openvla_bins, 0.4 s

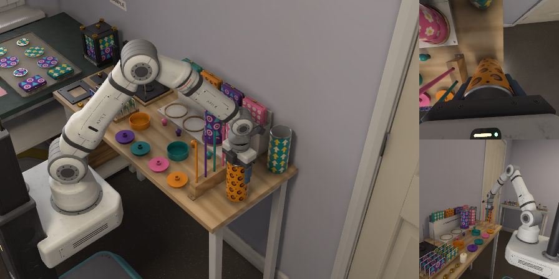R 94 112 1777, 0 75 66, 68 49 -56, 71. Base. Camera 1359, 0 -75 -66

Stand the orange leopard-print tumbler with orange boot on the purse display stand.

133 78 111 128 128 128 142 128 128 128
